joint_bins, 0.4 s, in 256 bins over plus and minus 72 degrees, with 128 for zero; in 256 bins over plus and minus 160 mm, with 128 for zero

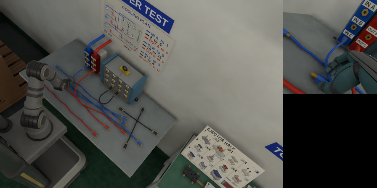R joints -32 35 -7 131 0 -29 29, 434 192 29, 5 27 -96, 100 6 7, 24, tips 13 21 104, 17 55 105, 3 59 105. Torso joints 574. Base. Camera -60 -570 1392, 50 19 -84, 61 -77 19

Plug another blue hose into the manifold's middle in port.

130 132 128 127 126 125 129 81 128 128 128 128 129 128 129 127 128 128 128 128 128
